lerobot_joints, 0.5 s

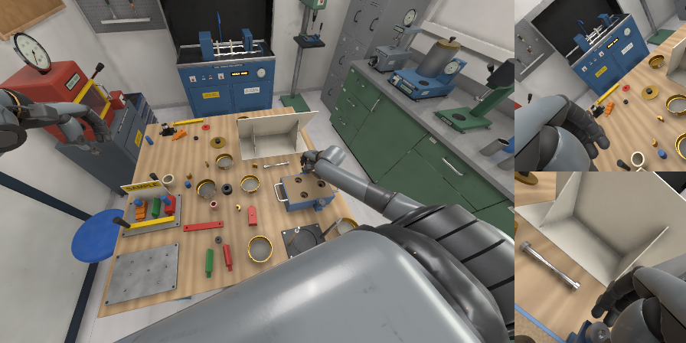R joints -7 53 -19 94 27 -38 36, 506 -454 962, 1 0 -100, 99 -17 0, 35, tips 17 21 123, 26 72 125, 6 72 124, -13 40 66. L joints 38 74 -21 129 67 -80 41, 545 216 1346, 1 0 -100, -97 26 -1, 26, tips 16 -25 124, 25 -68 124, 6 -68 125, -13 -40 67. Torso joints 901. Base. Head -22 54. Camera 116 -28 1646, 54 -22 -81, -38 -92 0
{"right_j1.pos": -6.9, "right_j2.pos": 52.9, "right_j3.pos": -18.5, "right_j4.pos": 94.0, "right_j5.pos": 27.2, "right_j6.pos": -38.3, "right_j7.pos": 36.1, "right_grip.pos": 37, "right_thumb_x.pos": 16.5, "right_thumb_y.pos": 20.6, "right_thumb_z.pos": 123.3, "right_index_x.pos": 25.8, "right_index_y.pos": 72.3, "right_index_z.pos": 124.9, "right_middle_x.pos": 5.6, "right_middle_y.pos": 72.4, "right_middle_z.pos": 124.5, "right_ring_x.pos": -13.1, "right_ring_y.pos": 40.0, "right_ring_z.pos": 66.3, "left_j1.pos": 37.9, "left_j2.pos": 74.1, "left_j3.pos": -21.2, "left_j4.pos": 128.9, "left_j5.pos": 67.2, "left_j6.pos": -79.6, "left_j7.pos": 41.4, "left_grip.pos": 27, "left_thumb_x.pos": 16.4, "left_thumb_y.pos": -25.3, "left_thumb_z.pos": 123.6, "left_index_x.pos": 25.5, "left_index_y.pos": -68.2, "left_index_z.pos": 124.5, "left_middle_x.pos": 5.6, "left_middle_y.pos": -68.0, "left_middle_z.pos": 124.9, "left_ring_x.pos": -13.1, "left_ring_y.pos": -40.4, "left_ring_z.pos": 66.6, "t1.pos": 901.3, "forward.pos": 0.0, "left.pos": 0.0, "turn_left.pos": 0.0, "pan.pos": -22.3, "tilt.pos": 54.1}

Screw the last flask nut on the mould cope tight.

{"right_j1.pos": 7.0, "right_j2.pos": 71.4, "right_j3.pos": -35.1, "right_j4.pos": 87.7, "right_j5.pos": 90.1, "right_j6.pos": -27.7, "right_j7.pos": -28.7, "right_grip.pos": 37, "right_thumb_x.pos": 16.4, "right_thumb_y.pos": 20.6, "right_thumb_z.pos": 123.2, "right_index_x.pos": 26.2, "right_index_y.pos": 71.9, "right_index_z.pos": 124.7, "right_middle_x.pos": 5.6, "right_middle_y.pos": 71.9, "right_middle_z.pos": 123.7, "right_ring_x.pos": -13.3, "right_ring_y.pos": 39.9, "right_ring_z.pos": 66.4, "left_j1.pos": 38.0, "left_j2.pos": 74.1, "left_j3.pos": -21.2, "left_j4.pos": 129.0, "left_j5.pos": 67.3, "left_j6.pos": -79.7, "left_j7.pos": 41.4, "left_grip.pos": 28, "left_thumb_x.pos": 16.5, "left_thumb_y.pos": -25.2, "left_thumb_z.pos": 123.6, "left_index_x.pos": 25.4, "left_index_y.pos": -68.3, "left_index_z.pos": 124.4, "left_middle_x.pos": 5.6, "left_middle_y.pos": -68.1, "left_middle_z.pos": 124.9, "left_ring_x.pos": -13.1, "left_ring_y.pos": -40.4, "left_ring_z.pos": 66.6, "t1.pos": 901.0, "forward.pos": 0.0, "left.pos": 0.0, "turn_left.pos": 0.0, "pan.pos": -22.3, "tilt.pos": 54.1}
